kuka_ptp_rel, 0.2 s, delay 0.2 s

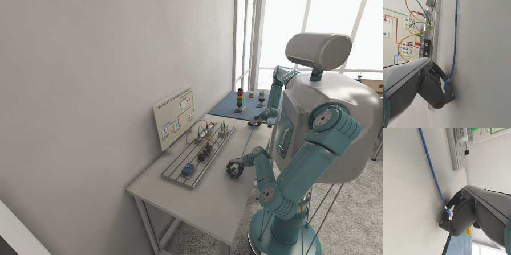R joints -29 92 -42 129 -22 -72 96, 210 -499 849, -6 -54 -84, 99 -11 0, 2, tips 17 34 106, 18 59 107, 7 43 68. L joints 40 31 -89 119 -12 -80 35, 374 80 849, 40 37 -84, -69 72 -1, 2, tips 17 -34 106, 19 -58 107, 6 -44 67. Torso joints 372. Base. Camera 358 818 1589, 24 -84 -49, -97 -22 -9

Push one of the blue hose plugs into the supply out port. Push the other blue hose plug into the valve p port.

R: PTP_REL {A1 0.07, A2 1.44, A3 -0.22, A4 1.36, A5 0.39, A6 -0.90, A7 1.37}
R: GRIP(0.0)
R: SET_thumb({thumb_x 0.9, thumb_y 8.0, thumb_z -3.9})
R: SET_index({index_x 2.0, index_y -8.1, index_z -4.0})
R: SET_middle({middle_x 0.0, middle_y 0.1, middle_z -1.7})
L: PTP_REL {A1 0.36, A2 0.23, A3 0.80, A4 1.24, A5 1.23, A6 -0.94, A7 -0.35}
L: GRIP(0.3)
L: SET_thumb({thumb_x 1.0, thumb_y -8.0, thumb_z -3.9})
L: SET_index({index_x 1.9, index_y 8.0, index_z -4.8})
L: SET_middle({middle_x 0.0, middle_y -1.0, middle_z -1.6})
